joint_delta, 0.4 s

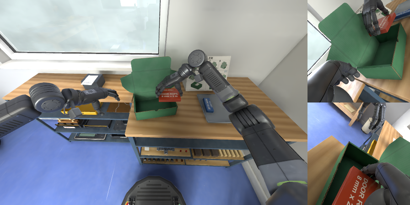R joints 73 24 -47 76 88 -91 -47, 543 -83 125, 0 0 -100, -2 100 0, 96, tips 15 -19 119, 22 112 121, 4 111 122, -12 111 120, -28 103 103. L joints 62 74 -54 126 75 -47 12, 455 217 137, 20 -16 -97, -74 62 -26, 83, tips 15 3 124, 21 -95 125, 4 -96 125, -13 -97 122, -27 -97 106. Torso joints 232. Base. Head 0 42. Camera 125 1 519, 68 0 -74, 0 -100 0

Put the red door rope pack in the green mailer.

R519426479453509482450499t498509502i499486505m500496501r499497501l500500500 L501499500501499499502500t500500500i500500500m500500500r500501500l500500500 B500500500
